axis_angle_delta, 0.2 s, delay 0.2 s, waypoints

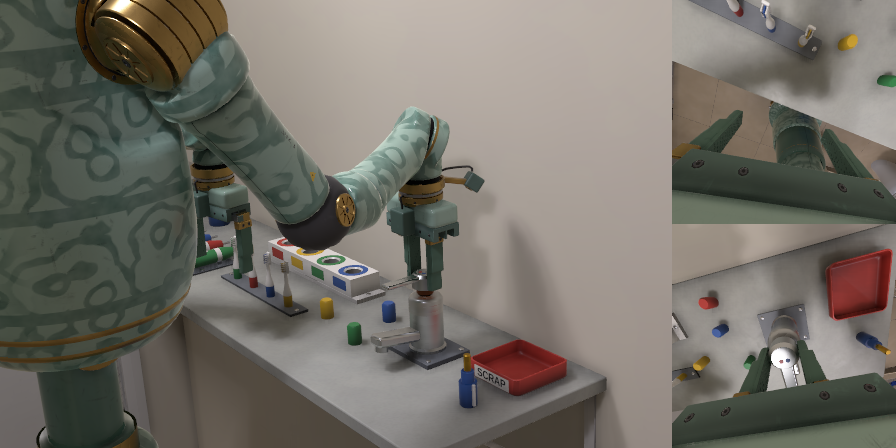R 498 -132 119, 0 1 -100, -17 -99 -1, 37. L 357 171 128, 0 0 -100, 0 -100 0, 110. Base. Camera -538 -1107 669, 63 71 -31, 73 -68 -7

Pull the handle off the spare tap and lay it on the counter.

right position: 0.0 -0.1 0.4; rotation: -0.92 0.35 0.16 0.3; gripper: 2.7
left position: 0.0 0.0 0.0; rotation: -0.59 -0.79 -0.18 0.3
base: 0.0 0.0 0.0
